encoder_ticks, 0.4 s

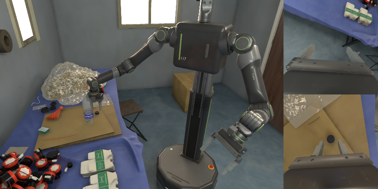R joints 9 46 62 47 -80 -47, 419 -588 56, 0 0 -100, -50 87 0, 48. L joints 18 28 95 -129 79 -18, 585 283 205, 47 -41 -78, -49 -86 16, 110. Torso joints 824. Camera 1209 372 786, -73 -51 -46, -57 82 0
2156,2576,2756,2580,1139,1508,48,2250,2368,3130,577,2941,1847,110,824

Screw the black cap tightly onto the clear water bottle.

2167,2552,2698,2562,1177,1478,48,2250,2368,3130,577,2941,1847,110,824
